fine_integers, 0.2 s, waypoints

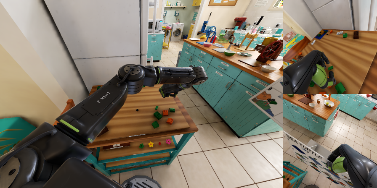R 479 -503 1288, 7 41 -91, 53 -78 -32, 0, tips 15 41 124, 19 54 125, 4 54 125, -13 52 121, -27 51 109. L 571 57 955, 14 1 -99, 6 -100 0, 15, tips 17 -26 107, 17 -68 107, 6 -43 74, -10 -40 66, -21 -39 60. Base. Head 24 41. Camera 101 29 1362, 69 30 -66, 40 -92 0
47875,-50328,128800,-26363,-7459,-2520,0,1473,4050,12393,1903,5367,12526,446,5380,12522,-1296,5154,12150,-2682,5072,10879,57128,5713,95534,-31237,-891,-2214,1500,1733,-2568,10669,1715,-6802,10739,595,-4334,7400,-973,-3981,6583,-2109,-3882,5956,0,0,0,4104,7209

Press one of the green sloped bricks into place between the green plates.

47842,-50253,128906,-26363,-7468,-2523,44,1613,5749,11694,1958,3897,11870,473,5208,12439,-1198,4855,12049,-2682,5057,10873,57070,4866,95585,-31248,-1029,-2290,1536,1733,-2584,10706,1709,-6773,10736,572,-4358,7385,-983,-4031,6551,-2175,-3952,5877,3,-15,2,4097,7209
